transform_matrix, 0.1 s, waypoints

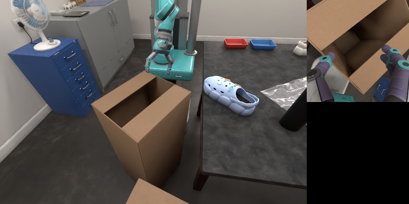R 401 45 850, 48 -9 -87, 42 -85 32, 82, tips 0 -48 122, 10 48 123, -10 48 123. Camera 942 178 1199, -69 -21 -69, -24 97 -6
matrix: 0.771 0.420 0.479 0.401 0.520 -0.849 -0.093 0.045 0.368 0.321 -0.873 0.850; gripper: 0.082; thumb: 0.000 -0.048 0.122; index: 0.010 0.048 0.123; middle: -0.010 0.048 0.123

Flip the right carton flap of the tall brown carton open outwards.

matrix: 0.906 0.173 0.387 0.419 0.310 -0.893 -0.326 0.020 0.290 0.415 -0.862 0.849
